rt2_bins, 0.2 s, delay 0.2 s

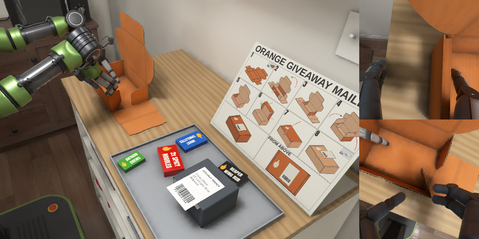R 459 -51 82, 39 10 -91, 44 -89 9, 47, tips 0 -33 129, 12 32 130, -12 30 130. L 558 177 21, 41 6 -91, -1 -100 -7, 126, tips 0 76 145, 12 -74 147, -12 -74 146. Base. Camera 235 -916 624, 41 67 -62, 85 -52 1

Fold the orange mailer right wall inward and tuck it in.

0 144 97 129 131 148 109 159 128 128 128 128 128 128 128 129 129 128 128 128 128 128 128 17 128 127 129 128 128 128 128 128 128 128 128 128
